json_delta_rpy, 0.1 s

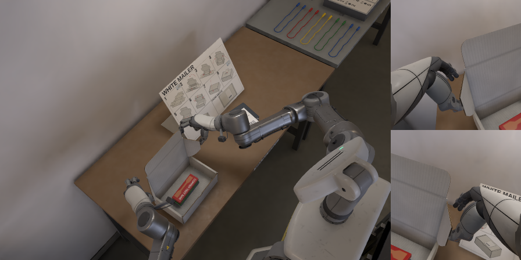R 638 -149 177, 33 39 -86, 93 0 36, 65, tips 12 10 134, 26 91 135, 7 91 135, -11 44 71. L 646 134 176, 30 -41 -86, -93 6 -35, 65, tips 12 -10 134, 26 -91 136, 7 -91 136, -11 -43 71. Base. Camera 96 428 1376, 37 -43 -82, -81 -58 -7

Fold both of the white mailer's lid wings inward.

{"right": {"position": {"x": -2.8, "y": 9.6, "z": -2.7}, "rotation": {"roll": 2.7, "pitch": 1.4, "yaw": 2.3}, "grip": 0.59, "thumb": {"thumb_x": -0.4, "thumb_y": 2.0, "thumb_z": 0.0}, "index": {"index_x": 0.0, "index_y": -1.2, "index_z": 0.0}, "middle": {"middle_x": 0.0, "middle_y": -1.2, "middle_z": 0.0}}, "left": {"position": {"x": -3.9, "y": -8.8, "z": -2.7}, "rotation": {"roll": -2.6, "pitch": 1.4, "yaw": -2.3}, "grip": 0.60, "thumb": {"thumb_x": -0.2, "thumb_y": -1.6, "thumb_z": 0.2}, "middle": {"middle_x": 0.0, "middle_y": 1.2, "middle_z": -0.5}}}
